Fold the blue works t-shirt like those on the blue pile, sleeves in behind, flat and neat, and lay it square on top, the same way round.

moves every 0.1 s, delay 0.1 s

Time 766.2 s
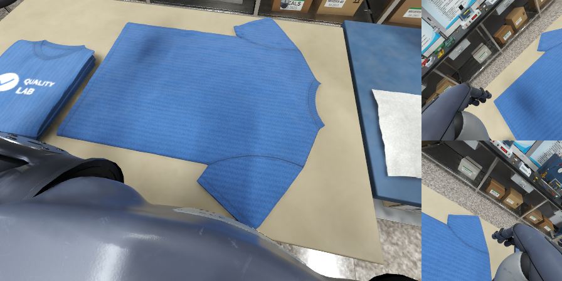C563 R542548369500600500537500593096t515488623i521606624m504606625r487607622l472604602e591524295 L427533371500600500463500407096t515512623i521394624m504394625r487393622l472396602e373526296 E521564

hold
E509499
E531496
E562491
E595486
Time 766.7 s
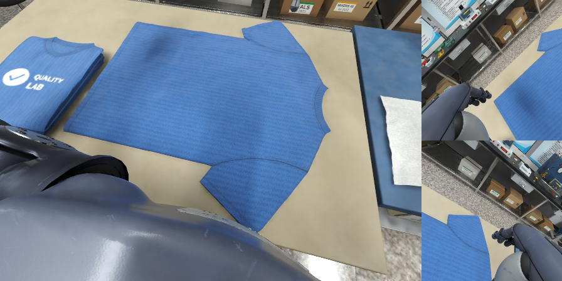C563 R551548365500600500544500590096t515488623i521606624m504606625r487607622l472604602e595524288 L436533375500600500456500410096t515512623i521394624m504394625r487393622l472396602e378526305 E525563

E622482
E639480
E644479
E636480
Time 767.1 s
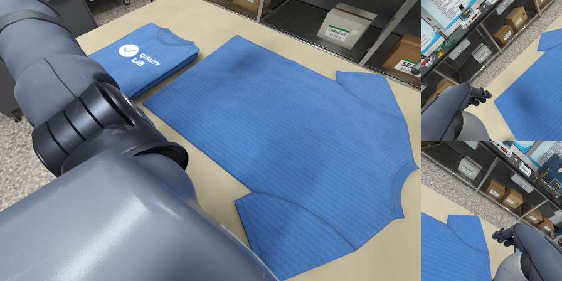C558 R607549321500600500583500556096t515488623i521606624m504606625r487607622l472604602e605525232 L512534387500600500417500444096t515512623i521394624m504394625r487393622l472396602e426527355 E555559

E617483
E588487
E552492
hold
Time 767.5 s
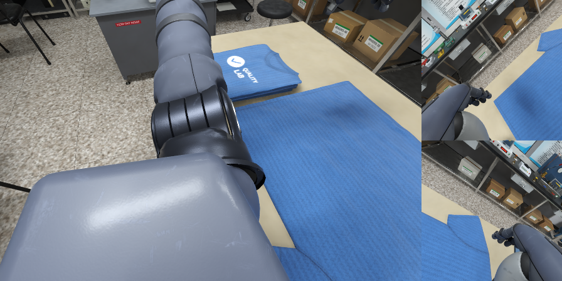C554 R632549259500600500599500510096t515488623i521606624m504606625r487607622l472604602e589526181 L580534361500600500401500490096t515512623i521394624m504394625r487393622l472396602e489528374 E583555

hold
hold
hold
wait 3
B493500497
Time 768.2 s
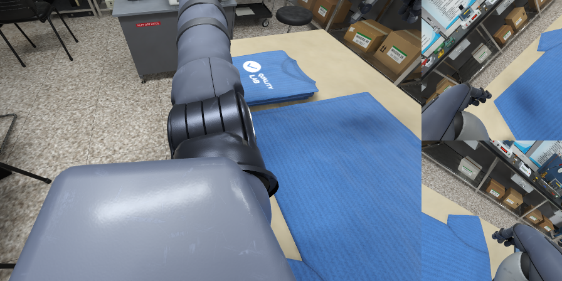C554 R633550252500600500600500505096t515488623i521606624m504606625r487607622l472604602e586526176 L586534357500600500400500495096t515512623i521394624m504394625r487393622l472396602e496528374 E586554

B482500493
B470500488
B459501484
B449501480
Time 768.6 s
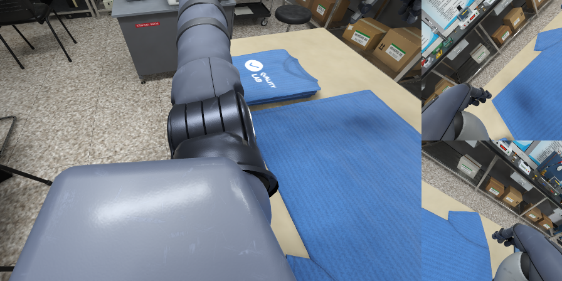C554 R633550252499600500600501505096t515488623i521606624m504606625r487607622l472604602e585526176 L586535357499600500400499495096t515512623i521394624m504394625r487393622l472396602e495528374 E586554

B442501478
R499499499 B438501477
L499500500 B437501476
B438501476
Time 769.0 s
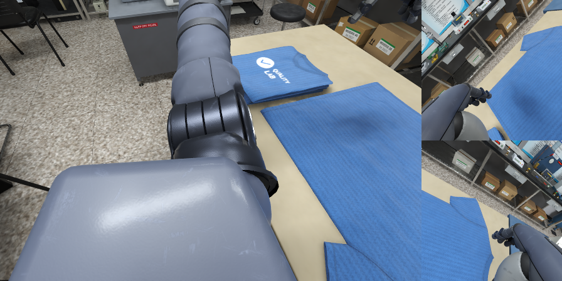C554 R633550251500600500600500505096t515488623i521606624m504606625r487607622l472604602e586526176 L586535357500600500400500495096t515512623i521394624m504394625r487393622l472396602e496528374 E586554

B442501477
L501500500 B449501480
R501501501 B458501484
L502501501 B468501488
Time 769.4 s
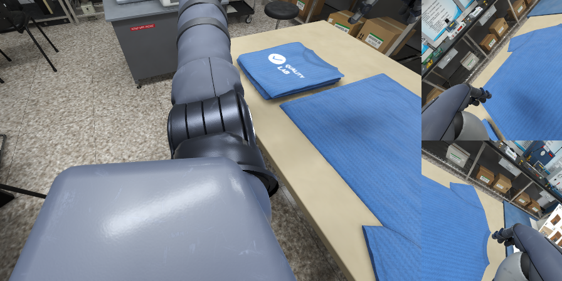C553 R633549251500600500600500505096t515488623i521606624m504606625r487607622l472604602e587526176 L586534357500600500400500495096t515512623i521394624m504394625r487393622l472396602e497528375 E586554

L502501501 B479501493
hold
B499500508
B501500520
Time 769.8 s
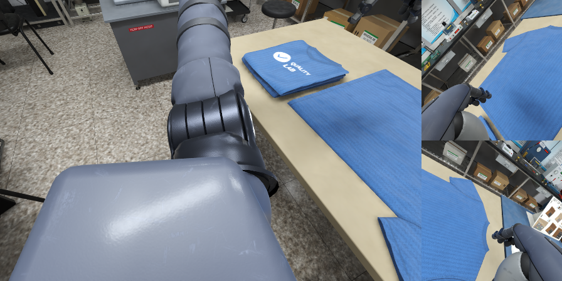C553 R633549251500600500600500505096t515488623i521606624m504606625r487607622l472604602e587526176 L586534357500600500400500495096t515512623i521394624m504394625r487393622l472396602e497528375 E586554

R500500502 L500501501 B500500533
R497498502 B500500546
L497499501 B500500556
R500500501 L499500501 B500500564
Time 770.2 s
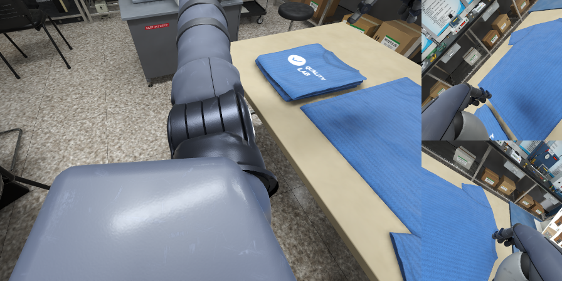C553 R633550252500600500600500505096t515488623i521606624m504606625r487607622l472604602e586526176 L586535357500600500400500495096t515512623i521394624m504394625r487393622l472396602e496528375 E586554

B500500570
L499500500 B500500573
B500500573
B500500571
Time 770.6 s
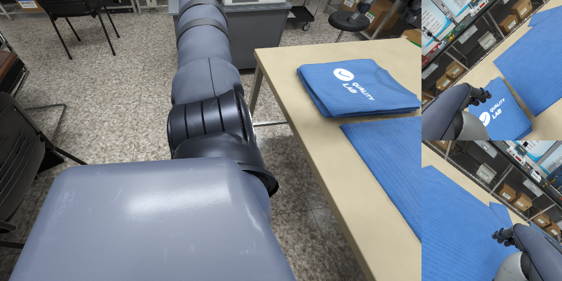C554 R633550252500600500600500505096t515488623i521606624m504606625r487607622l472604602e586526176 L586535357500600500400500495096t515512623i521394624m504394625r487393622l472396602e496528375 E586554

B500500566
B500500558
B500500548
L501499499 B500500536
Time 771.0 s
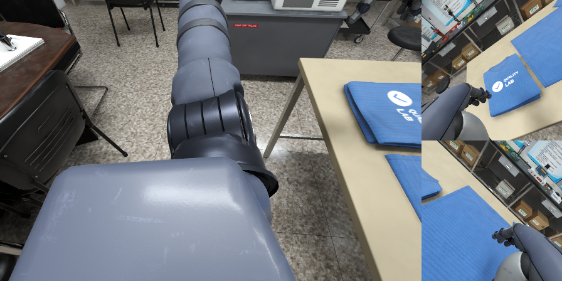C554 R633550252500600500600500505096t515488623i521606624m504606625r487607622l472604602e586526176 L585535357500600500400500495096t515512623i521394624m504394625r487393622l472396602e496529374 E586554

B500500523
R501500498 L501500498 B500500510
R501500497 L501500497
hold
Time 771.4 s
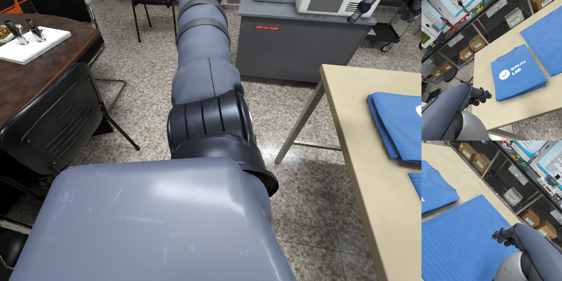C554 R633549252500600500600500505096t515488623i521606624m504606625r487607622l472604602e586526176 L586535357500600500400500495096t515512623i521394624m504394625r487393622l472396602e496528374 E586554

hold
hold
L500500501
hold
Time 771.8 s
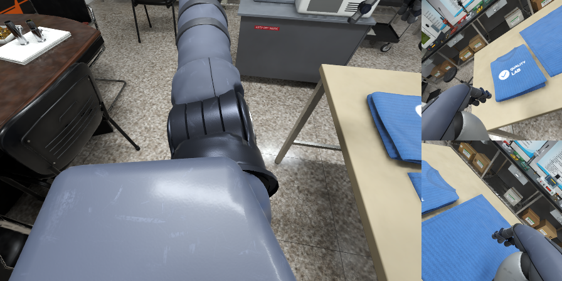C554 R633549251500600500600500505096t515488623i521606624m504606625r487607622l472604602e586526176 L586535357500600500400500495096t515512623i521394624m504394625r487393622l472396602e496528374 E586554

hold
hold
E496500
E479499
E453497
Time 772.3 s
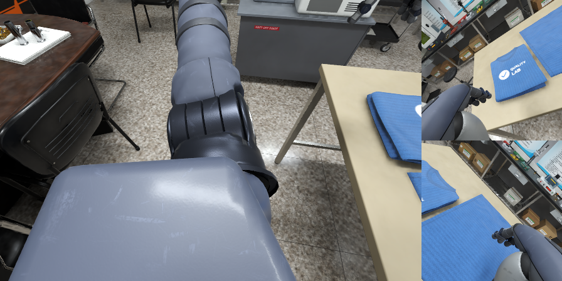C554 R633550252500600500600500505096t515488623i521606624m504606625r487607622l472604602e586526176 L586535357500600500400500494096t515512623i521394624m504394625r487393622l472396602e496528374 E586554

E422495
E393494
E368492
E351491
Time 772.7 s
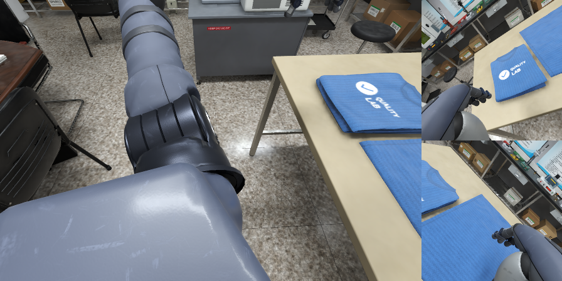C553 R624550289500600500594500533096t515488623i521606624m504606625r487607622l472604602e600526203 L548535377500600500406500467096t515512623i521394624m504394625r487393622l472396602e457528368 E569553

E341490
E339490
E346491
E360492
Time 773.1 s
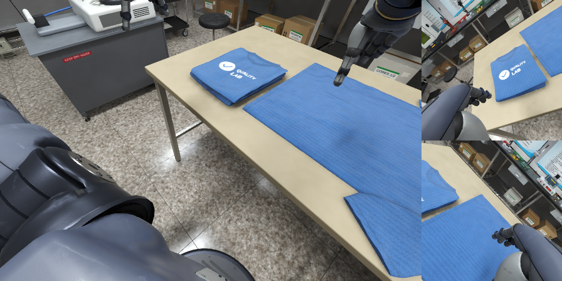C550 R564550355500600500553500585096t515488623i521606624m504606625r487607622l472604602e599527273 L451535377500600500447500415096t515512623i521394624m504394625r487393622l472396602e385529313 E531551

E382493
E410494
E442496
hold
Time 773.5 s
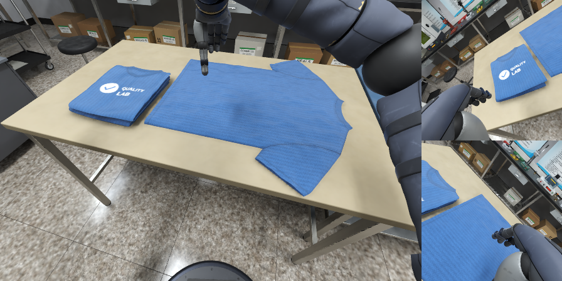C548 R492551371500600500500500600096t515488623i521606624m504606625r487607622l472604602e565527320 L384536330500600500500500400096t515512623i521394624m504394625r487393622l472396602e362529241 E499549

hold
hold
hold
hold
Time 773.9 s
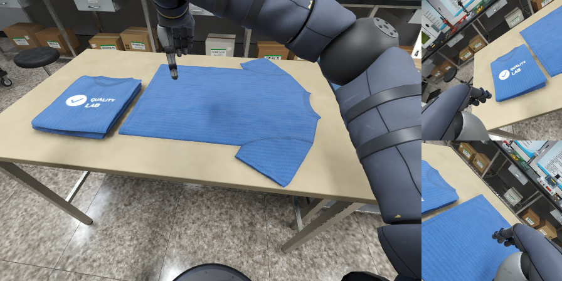C548 R478551370500600500490500599096t515488623i521606624m504606625r487607622l472604602e556527327 L375536318500600500510500401096t515512623i521394624m504394625r487393622l472396602e362529227 E493549

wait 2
R500497500 L500497500
R500491500e500491500 L500491500e500491500
R500483500e500483500 L501483500e499484500
R501477499e500478500 L501477499e500478500
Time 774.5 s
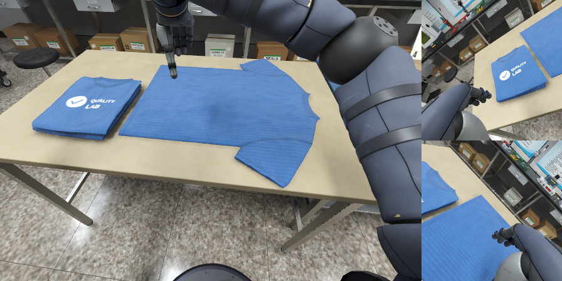C548 R478550370500600500490500599096t515488623i521606624m504606625r487607622l472604602e555528326 L375536318500600500510500401096t515512623i521394624m504394625r487393622l472396602e362530227 E493549

R501474499e499476499 L500474499e502473499
R500476500e499478499 L500476500e501476499
R500480500e500480500 L501479500e500480500
R500482500e500481500 L500481500e499481500
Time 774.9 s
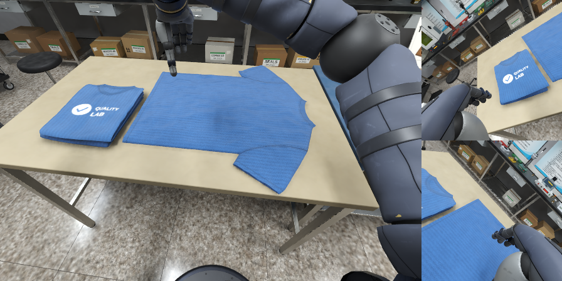C548 R478549370500600500490500599096t515488623i521606624m504606625r487607622l472604602e555527326 L375534318500600500510500401096t515512623i521394624m504394625r487393622l472396602e362528227 E493549

R500480500e500480500 L500481500e500481500
R500481500e500481500 L500481500e500482500
R500486500e501484501 L500486500e498487501
Re502492501 L500494500
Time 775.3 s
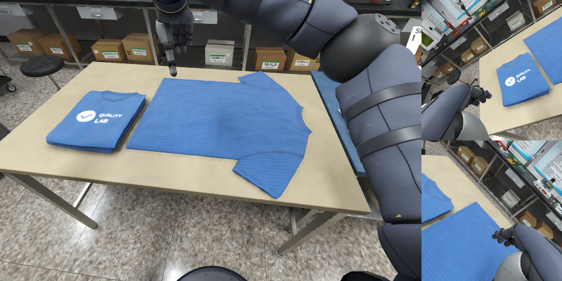C548 R478549370500600500490500599096t515488623i521606624m504606625r487607622l472604602e555527326 L375534318500600500510500401096t515512623i521394624m504394625r487393622l472396602e362528227 E493549

hold
hold
hold
hold
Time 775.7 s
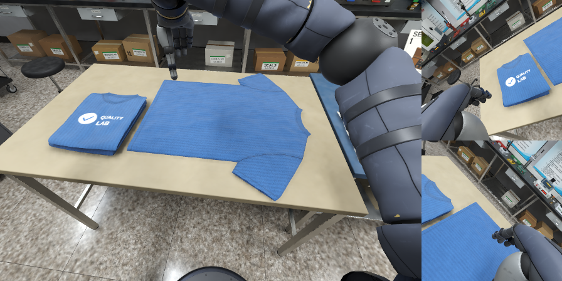C548 R478551370500600500490500599096t515488623i521606624m504606625r487607622l472604602e556527326 L375536318500600500510500401096t515512623i521394624m504394625r487393622l472396602e362529227 E493549

hold
L499501500
L496506502500499499500
L493512504500498498500
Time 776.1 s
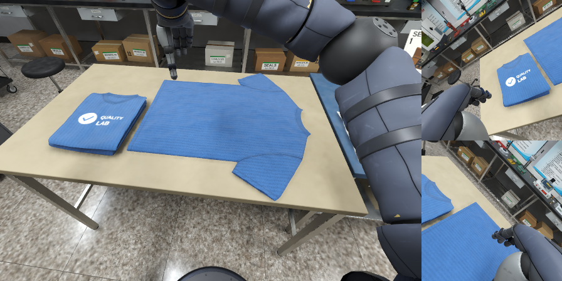C548 R478551370500600500490500599096t515488623i521606624m504606625r487607622l472604602e555527327 L374536318500600500510500401096t515512623i521394624m504394625r487393622l472396602e362529227 E493549

L490519507501497496500e497514502
L488526510501497495500e496521504
L488533512500497495500e496525506
L490540516500497495500
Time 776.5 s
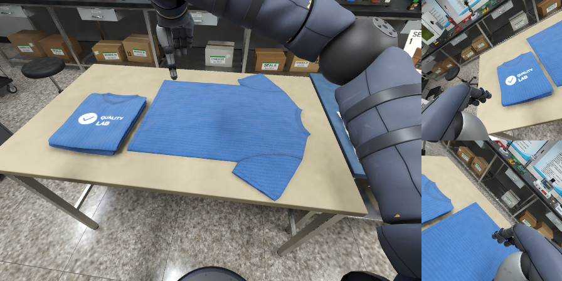C548 R478551370500600500490500599096t515488623i521606624m504606625r487607622l472604602e555527327 L370546322506600501514500401096t515512623i521394624m504394625r487393622l472396602e360536228 E493549

L494546521500498495500e497534512
R501499500 L501550525500500495500e498535518
R501500500 L509553529499501496500e501537524
L519552534499503496500e503535528
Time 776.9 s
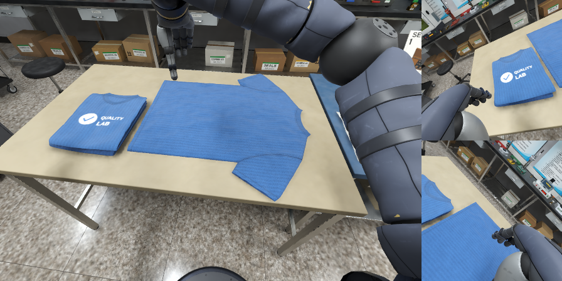C548 R478551370500600500490500600096t515488623i521606624m504606625r487607622l472604602e556527327 L369567331515599500516498401096t515512623i521394624m504394625r487393622l472396602e359551234 E493549

L528552537499505497500e506533532
L537550538500506499500e508529533
L545545539500508501500e511525536
L551539537501510502500e513521538
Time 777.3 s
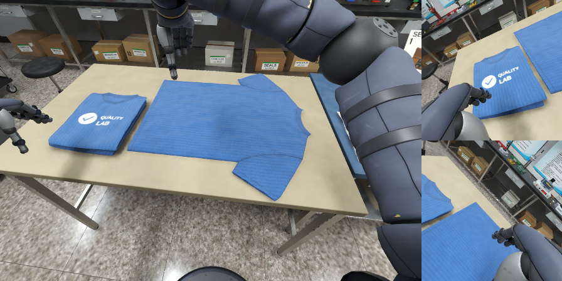C548 R478551370500600500490500599096t515488623i521606624m504606625r487607622l472604602e556527327 L383590347518598497508496400096t515512623i521394624m504394625r487393622l472396602e362565248 E493549

L555533535502511503500e515518538
L556527531502511505500e516513537
L555522527503511506500e517508536
L552517523503511505500e516505531
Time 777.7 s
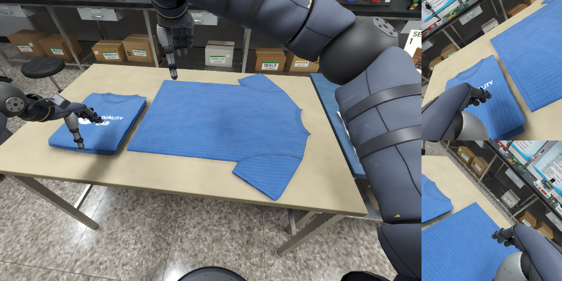C548 R478551370500600500490500599096t515488623i521606624m504606625r487607622l472604602e556527326 L407604362511599496491497400096t515512623i521394624m504394625r487393622l472396602e369573265 E493549

L546513518503511505500e515503527
L539509514504509505500e514502523
L532506511503507504500e511500518
L523503507502505503500e508498514
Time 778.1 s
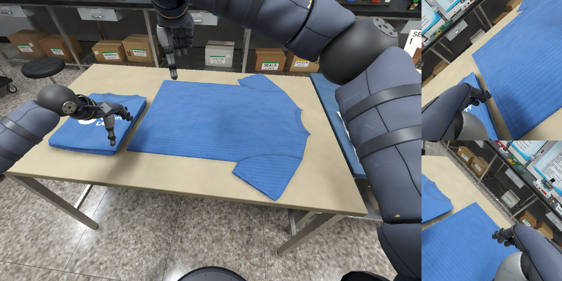C548 R478551370500600500490500599096t515488623i521606624m504606625r487607622l472604602e556527327 L426609369503600500476501403096t515512623i521394624m504394625r487393622l472396602e376575277 E493549

L513502504501503502500e505499508
L506501502501502501500e502500503
L501500500
hold
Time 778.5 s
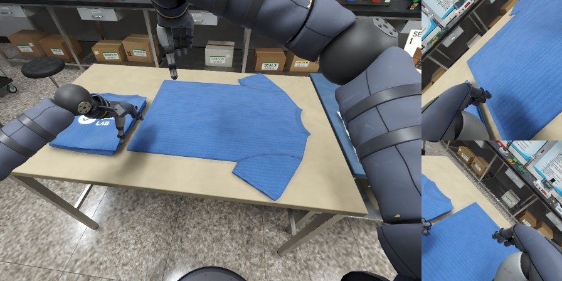C548 R478551370500600500490500599096t515488623i521606624m504606625r487607622l472604602e555527327 L432610371500600502472502404096t515512623i521394624m504394625r487393622l472396602e379574282 E493549

hold
hold
hold
R498501499499500502500
R495502497498500504500
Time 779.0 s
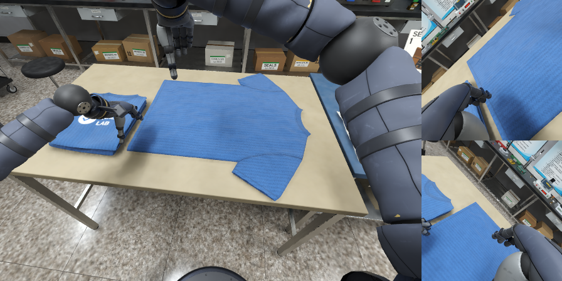C548 R478551370500600500490500599096t515488623i521606624m504606625r487607622l472604602e556527327 L431610371501600502472502404096t515512623i521394624m504394625r487393622l472396602e379574282 E493549

R493503495498501506500e503499500
R490504493497502509500e503497500
R487504491495502511500e504500500
R484505489493502513500e505501500
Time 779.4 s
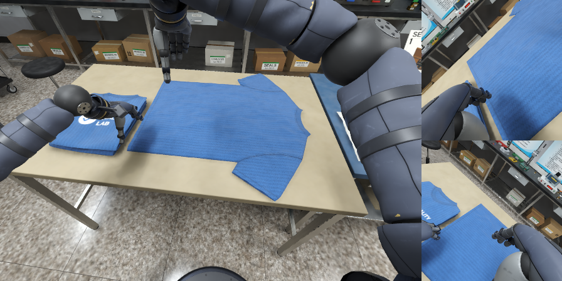C548 R473553367488599496492503600096t515488623i521606624m504606625r487607622l472604602e557528327 L431610371501600502472502404096t515512623i521394624m504394625r487393622l472396602e379574282 E493549

R482506486491503516500e507500500
R481505483489504518500e508500500
R480504481486506519500e507502500
R479503478483507521500e508502500
